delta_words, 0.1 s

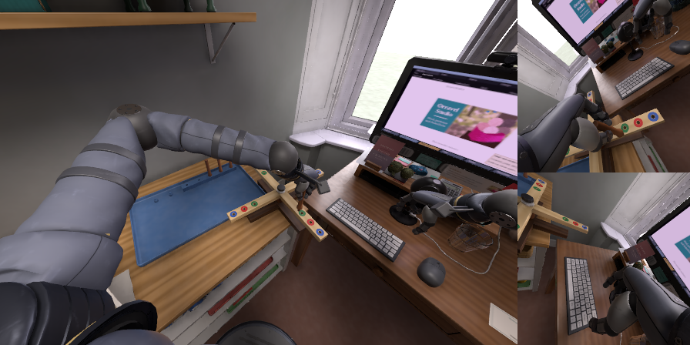R 451 456 288, 0 100 0, 0 0 100, 42, tips 15 8 124, 15 86 125, 7 44 74, -10 40 66, -22 39 59. L 140 428 356, 1 100 0, -76 1 -66, 7, tips 15 -34 124, 24 -55 126, 6 -58 125, -10 -42 59, -21 -41 53. Base. Head 17 43. Camera 640, 0 68 73, 100 0 0

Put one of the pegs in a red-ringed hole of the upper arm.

R right 0 close 1t500500500i500500500m500500500r500500500l500500500 L right 35 down 11 near 20 tipaway 1 close 7t501494498i499504499m500504498r500500500l500500500 B500500500 E500500
